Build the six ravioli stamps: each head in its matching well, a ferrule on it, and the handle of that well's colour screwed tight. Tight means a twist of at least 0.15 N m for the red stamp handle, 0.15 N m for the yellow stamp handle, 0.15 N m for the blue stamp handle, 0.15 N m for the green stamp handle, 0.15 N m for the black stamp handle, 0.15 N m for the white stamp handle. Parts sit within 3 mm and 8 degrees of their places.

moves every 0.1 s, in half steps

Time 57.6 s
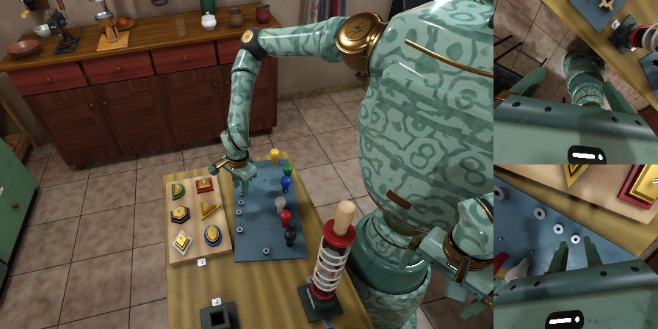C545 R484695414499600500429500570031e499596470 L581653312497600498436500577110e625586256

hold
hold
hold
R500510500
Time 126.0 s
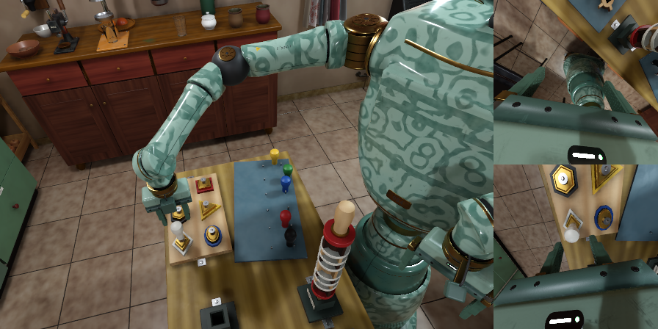C545 R444669368500600499595501530050e484586421 L581653312497600498436500577110e625586256

R574498500502462500500
R578508500500438498500
R578512500500418498500
R578514500500408500500e500502520
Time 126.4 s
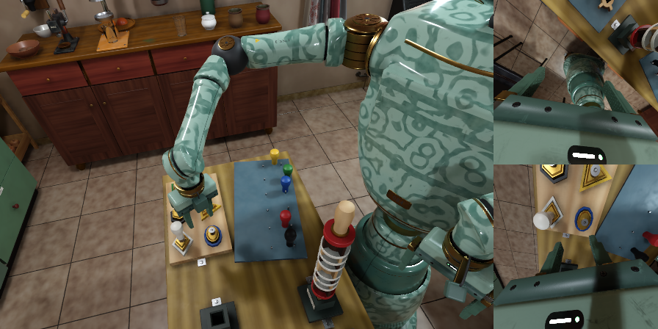C545 R461670367499600500574500568050e484584429 L581653312497600498436500577110e625586256

R578514500500402498500e500502514
R576514500500402498500
R577514502500402500500
R579512502500402500500
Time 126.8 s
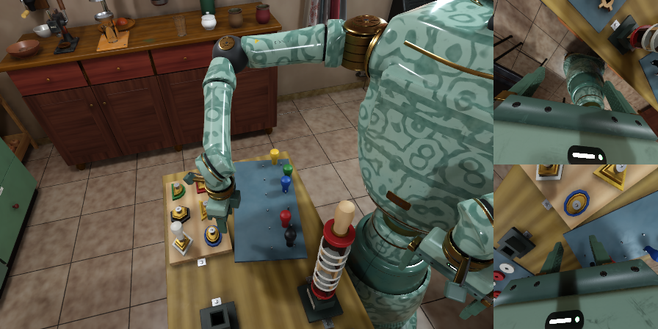C545 R478673367499600499507501600050e484586432 L580653312497600498436500577110e625586256

R580512499502402498500
R578514500502402498500
R578514500500402500500
R578514500500402500500
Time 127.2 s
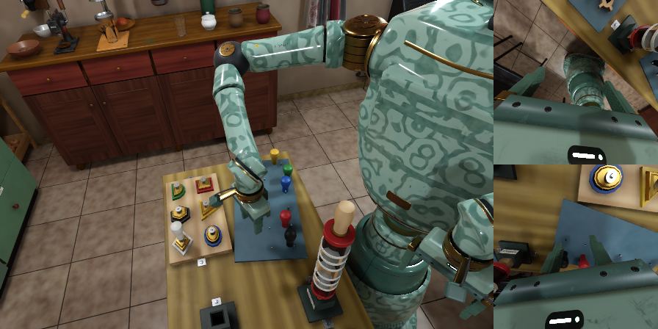C545 R495676367499600500437500577050e484589431 L581653312497600498436500577110e625586256

R578514500500412498500e502510478
R578514500500426498500
R576514500500450500500
R570518500500474500500
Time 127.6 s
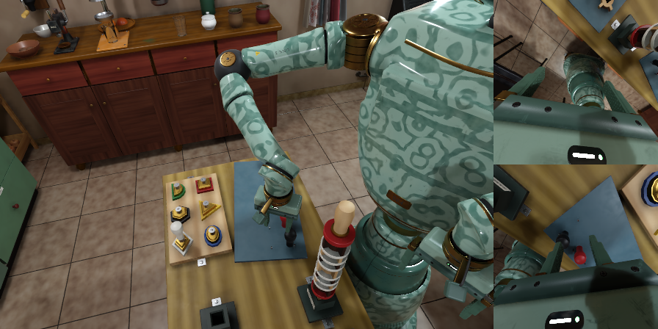C545 R513679367500600500405500532050e485593426 L581653312497600498436500577110e625586256

R550524501500490500500
R528526501
R512516501
hold
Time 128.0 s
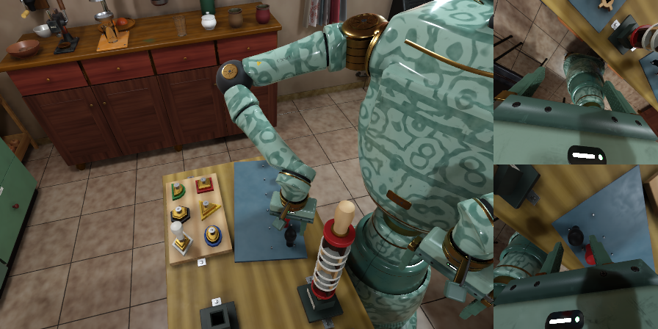C545 R520684367500600500404500527050e486597422 L581653312497600498436500577110e625586256

R500500500
hold
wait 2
R500508500
R500520500
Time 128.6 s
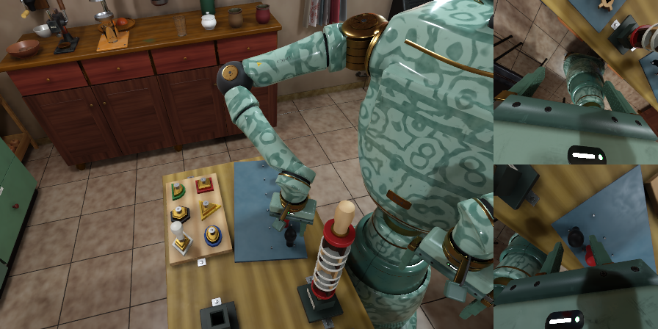C545 R520686367500600500404500527050e486597422 L581653312497600498436500577110e625586256

R500532502
R500538502
R502532500
R500522500
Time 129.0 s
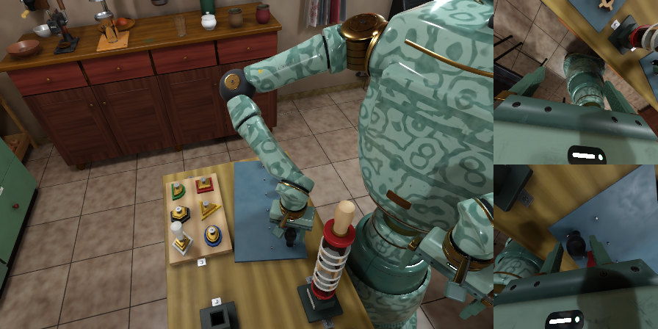C545 R520693367500600500404500527050e487602421 L581653312497600498436500577110e625586256

R500512502
hold
hold
R502498500500500500460
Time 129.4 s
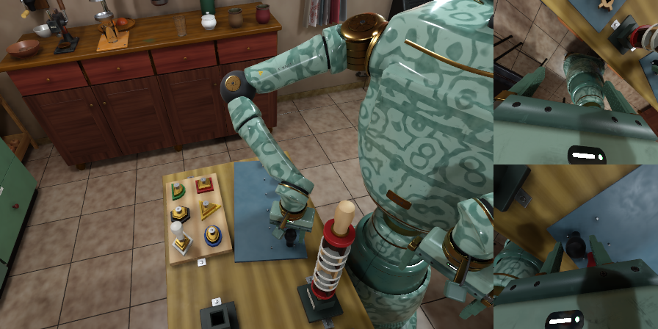C545 R520694367500600500404500527048e488603421 L581653312497600498436500577110e625586256

R500498500500500500460
R500500500500500500466
R500500500
hold
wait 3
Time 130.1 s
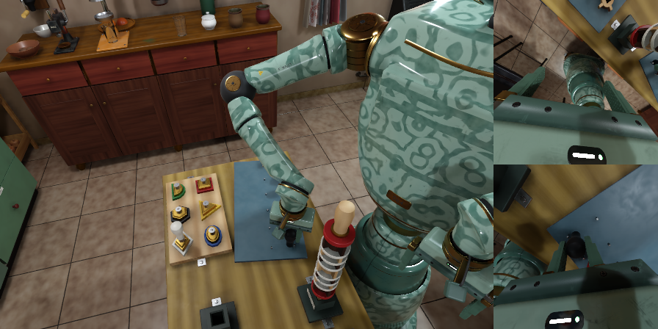C545 R520694367500600500404500527033e488603420 L581653312497600498436500577110e625586256

R500482500
R496464500
R477456507500498500500
R455458515500490500500
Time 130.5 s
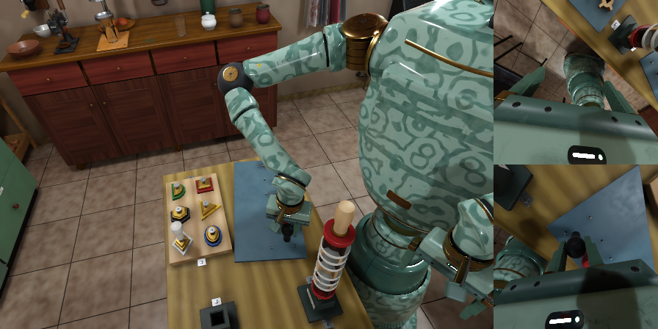C545 R516687368500600499403500526033e486599423 L581653312497600498436500577110e625586256

R432470523502472500500
R418482527502450500500
R412488526500426500500
R412490526500410500500
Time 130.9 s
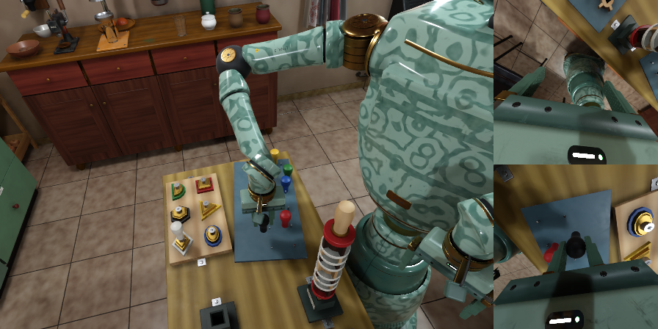C545 R499683373500600500402500481033e485593434 L581653312497600498436500577110e625586256

R410490528500402500500
R413490530500400500500
R412488528500398500500
R412488528500398500500
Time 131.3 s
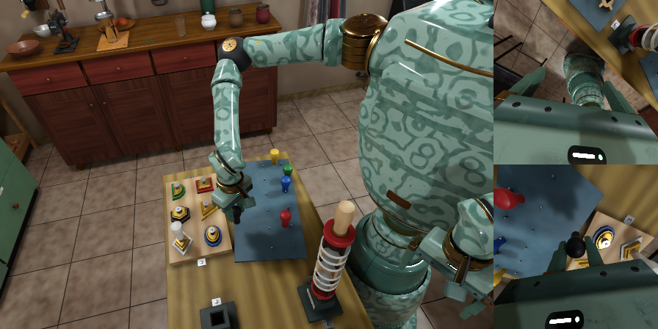C545 R479680379501600500442500419033e486590442 L581653312497600498436500577110e625586256

R412490528500398502500e501494514
R412490528500398502500e501496508
R412488526500398500500e503502506
R414488527498398500500e500506498
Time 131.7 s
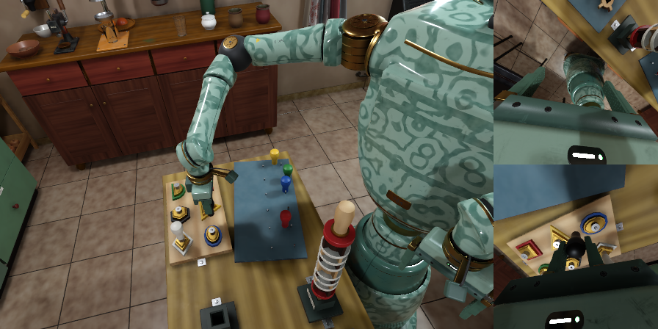C545 R462679385500600500505500400033e487590444 L581653312497600498436500577110e625586256

R414490527498406500500
R412490526500416502500
R414490525500438502500
R422494524500462500500
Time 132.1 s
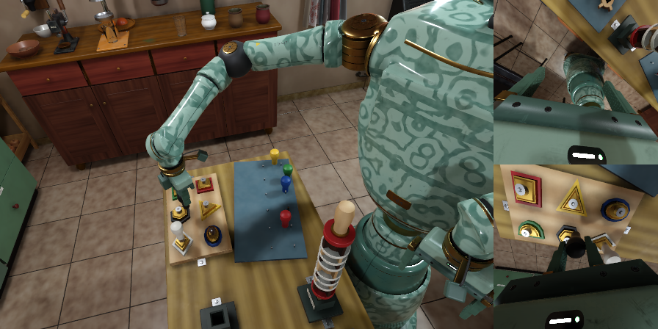C545 R440676391501600500564499423033e486593440 L581653312497600498436500577110e625586256

R446508518500482500500
R471520509500494502500
R490518503
R498510500
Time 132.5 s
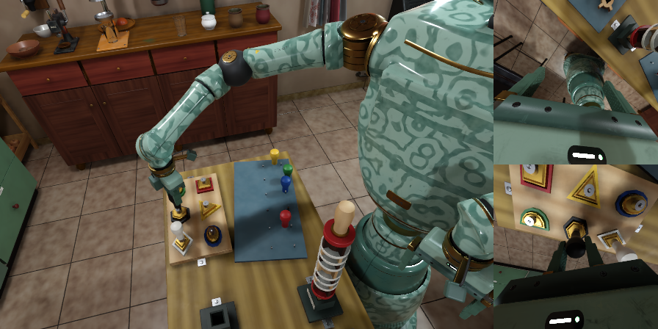C545 R434680393500600500568500426033e486596435 L581653312497600498436500577110e625586256

hold
hold
hold
R500500500
R500504498
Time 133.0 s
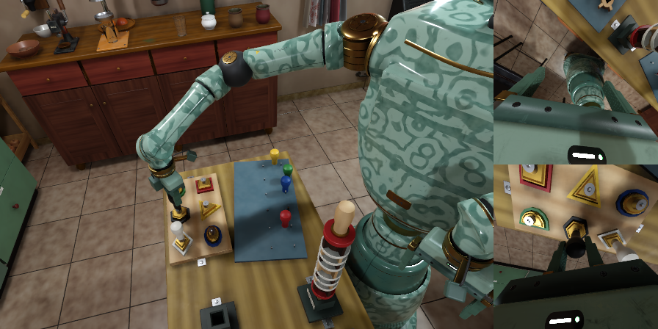C545 R434680393500600500568500426033e486596435 L581653312497600498436500577110e625586256

R500510498
R500512500
R500508502
hold
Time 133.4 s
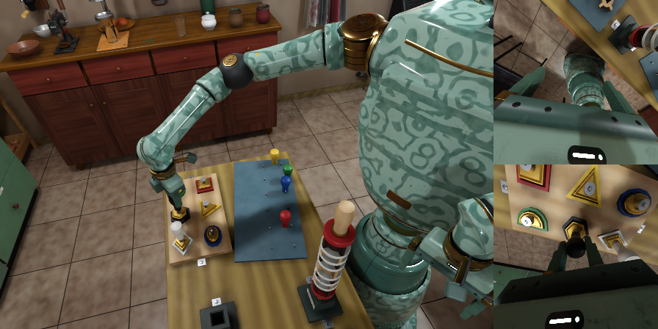C545 R434682393500600500568500426033e486598433 L581653312497600498436500577110e625586256

hold
hold
R500502500500548500500
R500502500500598500500e497490494
R500502500500614500500
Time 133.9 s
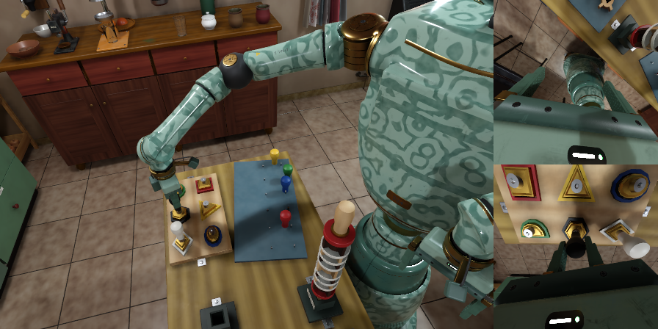C545 R434682393500600500538500407033e486597433 L581653312497600498436500577110e625586256

R500502500500616500500
R500502500502616500500
R500502500502616500500e499490494
R500502502500614500500
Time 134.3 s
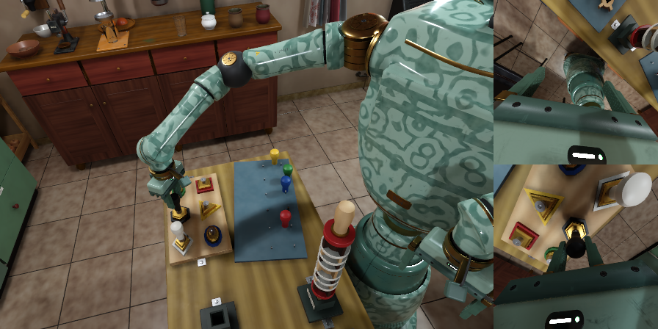C545 R434682393500600500462500407033e486595432 L581653312497600498436500577110e625586256

R500502502500614500500
R500502502502616500500e499488492
R500502500502616500500
R500502500502616500500
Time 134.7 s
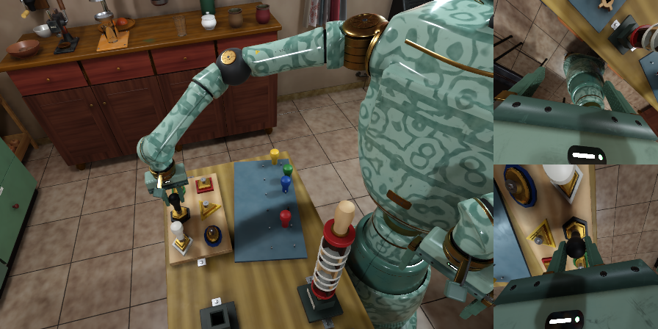C545 R434682393500600500405500470033e485593431 L581653312497600498436500577110e625586256

R500502502500616500500
R500502500500616500500e497488490
R500502500500614500500
R502502500500614500500
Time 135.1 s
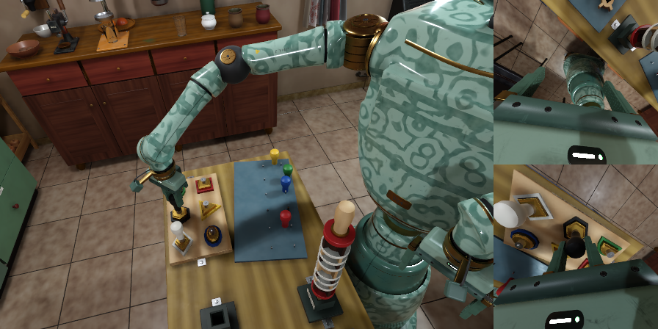C545 R434682393500600500416500554033e485591429 L581653312497600498436500577110e625586256

R502502500500616500500
R500502500500616500500e500506500
R500502500500614500500
R500502502500616500500
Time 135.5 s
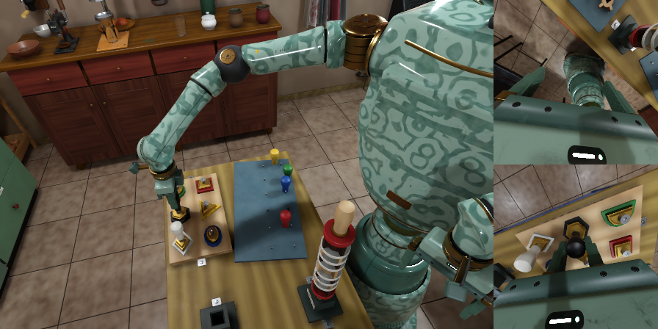C545 R434682393500600500499500600033e485591429 L581653312497600498436500577110e625586256

R500502500500616500500e500504500
R502502500500614500500
R502502500500614500500
R500502500500614500500e500502498
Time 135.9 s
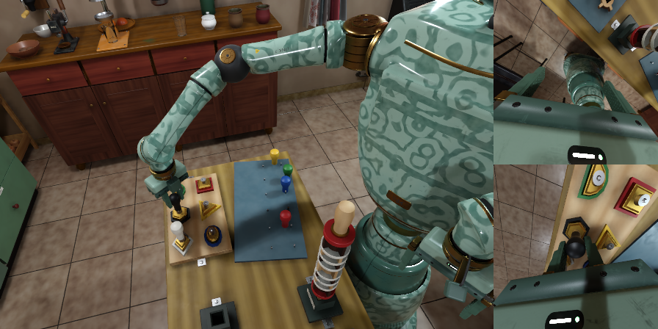C545 R434682393500600500576500565033e485590429 L581653312497600498436500577110e625586256

R500500500500606500500e502508504
R500502500500566500500
R500502500500524500500
hold
